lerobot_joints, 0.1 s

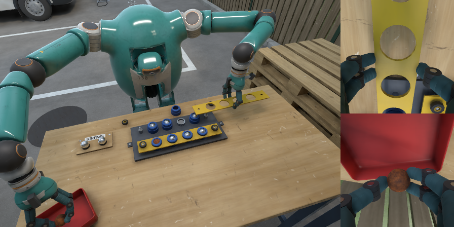R joints 91 57 -88 47 109 -60 -105, 685 -368 934, 34 13 -93, -35 93 0, 22, tips 0 -20 144, 12 20 146, -12 19 146. L joints 61 86 -49 123 -88 87 52, 367 320 937, -2 1 -100, 100 0 -2, 52, tips 0 34 145, 12 -35 146, -12 -35 146. Torso joints 473. Base. Camera 924 -73 1493, -70 14 -70, 24 97 -5
{"right_j1.pos": 91.4, "right_j2.pos": 57.1, "right_j3.pos": -87.6, "right_j4.pos": 47.2, "right_j5.pos": 109.3, "right_j6.pos": -59.7, "right_j7.pos": -104.6, "right_grip.pos": 17, "right_thumb_x.pos": 0.0, "right_thumb_y.pos": -19.5, "right_thumb_z.pos": 143.9, "right_index_x.pos": 11.5, "right_index_y.pos": 20.2, "right_index_z.pos": 145.6, "right_middle_x.pos": -11.5, "right_middle_y.pos": 18.5, "right_middle_z.pos": 145.5, "left_j1.pos": 60.8, "left_j2.pos": 86.3, "left_j3.pos": -49.5, "left_j4.pos": 123.3, "left_j5.pos": -88.3, "left_j6.pos": 87.4, "left_j7.pos": 52.0, "left_grip.pos": 41, "left_thumb_x.pos": 0.0, "left_thumb_y.pos": 33.7, "left_thumb_z.pos": 145.0, "left_index_x.pos": 11.5, "left_index_y.pos": -35.1, "left_index_z.pos": 146.4, "left_middle_x.pos": -11.5, "left_middle_y.pos": -35.0, "left_middle_z.pos": 146.4, "t1.pos": 473.2, "forward.pos": 0.0, "left.pos": 0.0, "turn_left.pos": 0.0}

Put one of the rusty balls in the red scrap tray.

{"right_j1.pos": 90.9, "right_j2.pos": 55.8, "right_j3.pos": -87.2, "right_j4.pos": 46.0, "right_j5.pos": 109.7, "right_j6.pos": -61.9, "right_j7.pos": -108.2, "right_grip.pos": 6, "right_thumb_x.pos": 0.0, "right_thumb_y.pos": 10.0, "right_thumb_z.pos": 128.2, "right_index_x.pos": 11.5, "right_index_y.pos": -5.7, "right_index_z.pos": 133.8, "right_middle_x.pos": -11.5, "right_middle_y.pos": -5.3, "right_middle_z.pos": 134.7, "left_j1.pos": 60.8, "left_j2.pos": 86.3, "left_j3.pos": -49.5, "left_j4.pos": 123.2, "left_j5.pos": -88.2, "left_j6.pos": 87.4, "left_j7.pos": 52.0, "left_grip.pos": 29, "left_thumb_x.pos": 0.0, "left_thumb_y.pos": 6.5, "left_thumb_z.pos": 136.9, "left_index_x.pos": 11.5, "left_index_y.pos": -12.3, "left_index_z.pos": 140.5, "left_middle_x.pos": -11.5, "left_middle_y.pos": -11.1, "left_middle_z.pos": 140.4, "t1.pos": 473.3, "forward.pos": 0.1, "left.pos": 0.0, "turn_left.pos": 0.0}
